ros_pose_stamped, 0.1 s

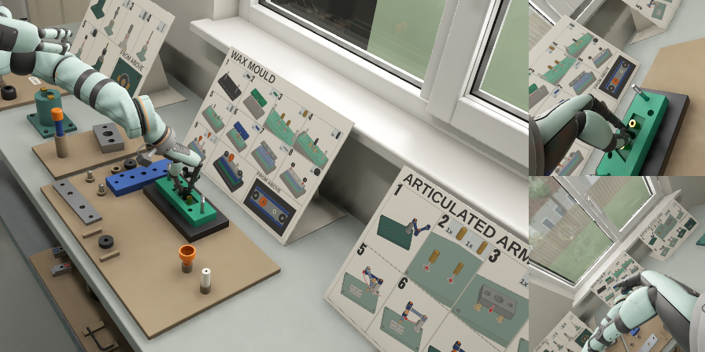R 352 100 502, 20 96 -17, 88 -26 -40, 81, tips 13 -10 103, 18 89 104, 3 90 105. L 602 224 73, -1 -1 -100, -100 0 1, 3, tips 13 -25 105, 14 -45 106, 5 -37 56. Camera 419 -736 827, 28 76 -59, 95 -29 9
right_pose: {position: {x: 0.3521, y: 0.1002, z: 0.5015}, orientation: {x: -0.682, y: -0.350, z: -0.404, w: 0.499}}
right_gripper: {position: 0.0806}
right_thumb: {thumb_x: 0.0126, thumb_y: -0.0103, thumb_z: 0.1033}
right_index: {index_x: 0.0178, index_y: 0.0890, index_z: 0.1043}
right_middle: {middle_x: 0.0034, middle_y: 0.0896, middle_z: 0.1053}
left_pose: {position: {x: 0.6019, y: 0.2240, z: 0.0734}, orientation: {x: 0.706, y: -0.708, z: 0.000, w: 0.006}}
left_gripper: {position: 0.0032}
left_thumb: {thumb_x: 0.0130, thumb_y: -0.0253, thumb_z: 0.1046}
left_index: {index_x: 0.0141, index_y: -0.0453, index_z: 0.1061}
left_middle: {middle_x: 0.0055, middle_y: -0.0369, middle_z: 0.0557}

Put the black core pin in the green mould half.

right_pose: {position: {x: 0.3523, y: 0.1003, z: 0.5015}, orientation: {x: -0.681, y: -0.350, z: -0.405, w: 0.499}}
left_pose: {position: {x: 0.6018, y: 0.2239, z: 0.0716}, orientation: {x: 0.706, y: -0.708, z: 0.000, w: 0.006}}
left_gripper: {position: 0.0000}
left_thumb: {thumb_x: 0.0150, thumb_y: -0.0323, thumb_z: 0.1026}
left_index: {index_x: 0.0141, index_y: -0.0393, index_z: 0.1041}
left_middle: {middle_x: 0.0055, middle_y: -0.0370, middle_z: 0.0556}
